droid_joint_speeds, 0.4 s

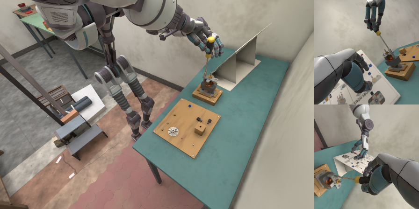R joints 137 19 -118 131 29 -39 39, 531 184 1127, 69 12 -71, -17 98 0, 25, tips 22 35 154, 34 80 155, 9 80 155. L joints -13 38 30 126 94 -40 -48, 499 394 958, 53 -31 -79, -67 41 -61, 40, tips 21 -28 153, 30 -88 154, 6 -89 154. Torso joints 507. Base. Camera 802 -479 1524, -48 45 -76, 78 62 -12

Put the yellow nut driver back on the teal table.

[-0.01, 0.01, 0.01, 0.00, -0.03, 0.00, 0.00, 0.94, 0.006, 0.053, -0.023, -0.004, -0.019, -0.008, -0.002, -0.028, -0.014, 0.00, 0.00, 0.00, 0.00, 0.01, 0.00, 0.00, 0.66, 0.000, 0.000, 0.000, 0.000, 0.000, 0.000, 0.000, 0.000, 0.000, -0.001, 0.000, 0.000, 0.000]
